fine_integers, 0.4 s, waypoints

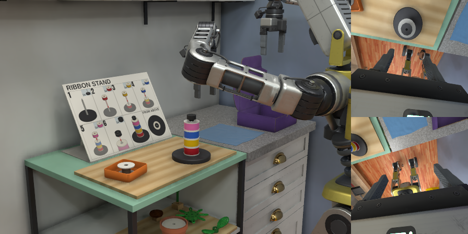R 378 -141 1245, 0 0 -100, 0 -100 0, 110. L 432 185 1122, 0 1 -100, 1 -100 -1, 70. Base. Camera -513 1303 1412, 68 -69 -25, -72 -70 0
37803,-14145,124506,-31409,-3,-6,11000,43177,18469,112160,-31365,-144,-34,7043,0,0,0

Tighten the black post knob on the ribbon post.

done
